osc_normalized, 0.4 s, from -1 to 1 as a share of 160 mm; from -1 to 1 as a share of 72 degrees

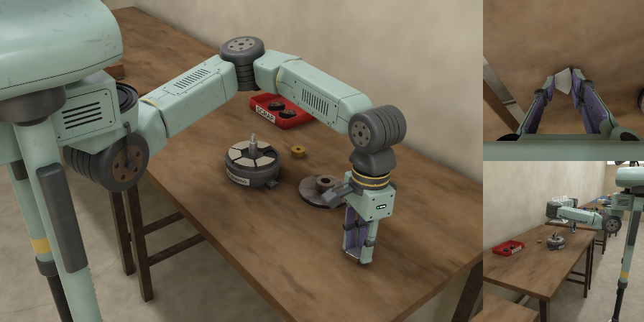R 568 -310 787, -2 -7 -100, 32 94 -7, 29. Base. Camera 6 -694 1404, 50 67 -55, 81 -59 0

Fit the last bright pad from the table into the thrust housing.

[0.003, 0.013, 0.180, 0.000, 0.000, 0.017, 1.00, 0.000, 0.000, 0.000]
